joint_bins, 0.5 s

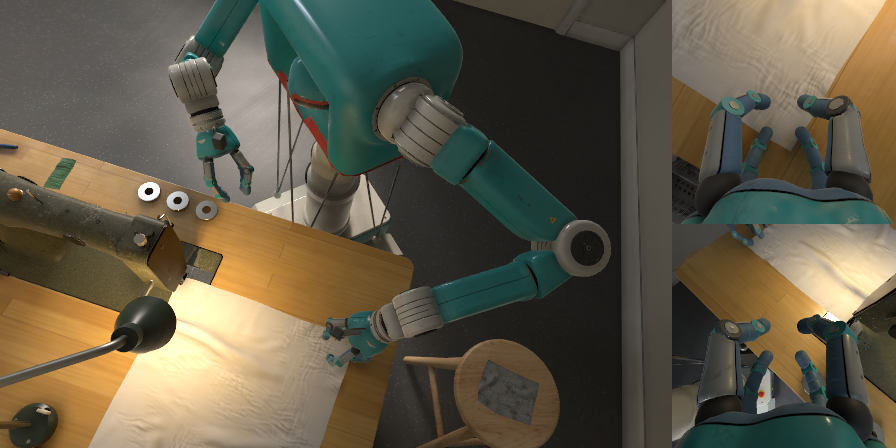R joints 49 2 -42 111 50 -84 131, 335 144 904, 3 74 -67, 68 -50 -53, 43, tips 0 -29 123, 28 0 123, 0 28 123, -28 0 123. L joints -47 62 31 132 -109 52 -50, 273 487 792, 53 -15 -84, 39 -84 39, 44, tips 0 28 123, 28 0 123, 0 -28 123, -28 0 123. Torso joints 362. Camera 414 576 1643, -28 -34 -90, -88 47 9

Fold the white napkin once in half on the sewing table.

128 128 128 128 128 128 128 88 128 128 128 128 128 128 128 128 128 128 128 128 133 125 116 122 121 123 125 88 128 128 128 128 128 128 128 128 128 127 128 128 128
